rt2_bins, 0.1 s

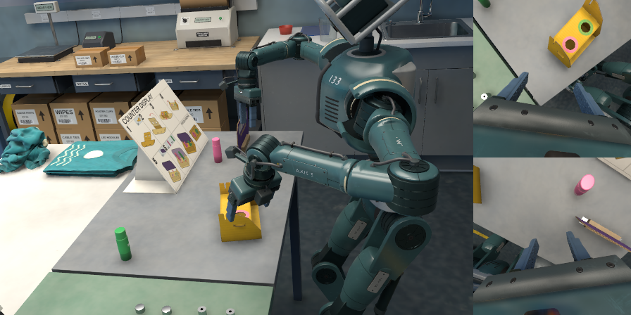R 371 -262 159, 7 14 -99, 52 -85 -9, 56. L 365 295 161, 24 -39 -89, -84 -54 1, 90. Base. Camera 309 1268 781, 7 -89 -44, -100 -3 -9

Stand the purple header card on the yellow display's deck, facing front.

0 124 107 130 125 125 135 135 128 128 128 128 128 128 45 128 128 128
